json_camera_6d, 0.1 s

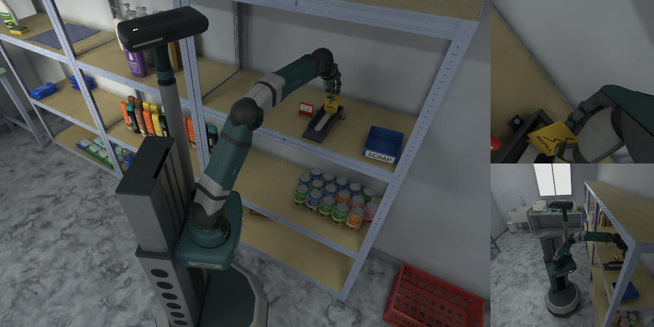R 350 -271 1247, 22 74 64, 53 -64 56, 20, tips 15 28 124, 21 60 126, 4 64 125. Base. Camera 768, -2 -72 -69
{"arm": {"position": [0.350, -0.271, 1.247], "rotation": [-0.820, -0.210, 0.533, 0.527, -0.641, 0.558], "gripper": 0.020, "thumb": [0.015, 0.028, 0.124], "index": [0.021, 0.060, 0.126], "middle": [0.004, 0.064, 0.125]}, "base": [0.000, 0.000, 0.000]}

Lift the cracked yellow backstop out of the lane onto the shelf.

{"arm": {"position": [0.350, -0.271, 1.247], "rotation": [-0.819, -0.210, 0.533, 0.527, -0.642, 0.556], "gripper": 0.018, "thumb": [0.015, 0.025, 0.124], "index": [0.021, 0.054, 0.126], "middle": [0.004, 0.060, 0.125]}, "base": [0.000, 0.000, 0.001]}
